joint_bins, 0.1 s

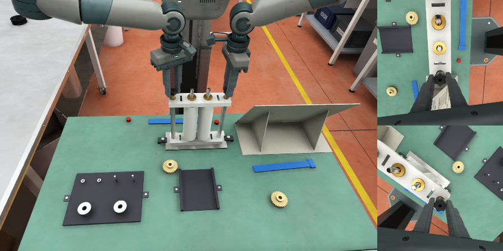R joints 93 31 -103 129 -96 79 69, 445 -103 1049, 0 0 -100, 49 -87 0, 28. L joints 105 26 -118 129 -92 65 -164, 445 97 1050, 0 0 -100, -99 -12 0, 28. Torso joints 846. Base. Camera 1111 -111 1602, -67 7 -74, 7 100 4

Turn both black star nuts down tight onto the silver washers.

126 128 130 128 128 130 168 0 129 128 127 128 128 127 128 0 128 128 128 128
